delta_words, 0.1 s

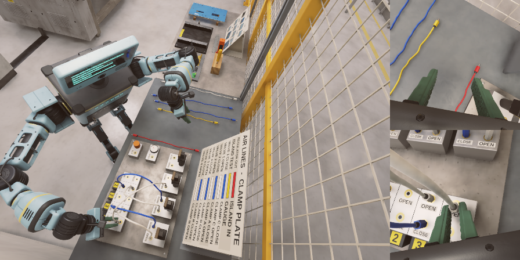R -255 971 80, 55 83 13, 22 0 -98, 14. L 55 827 585, 49 87 6, 9 1 -100, 57. Base. Camera 1062, 10 85 52, 99 -11 0

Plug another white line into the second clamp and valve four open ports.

R right 3 away 1 tipaway 0 close 14 L right 0 tipaway 0 B500500500
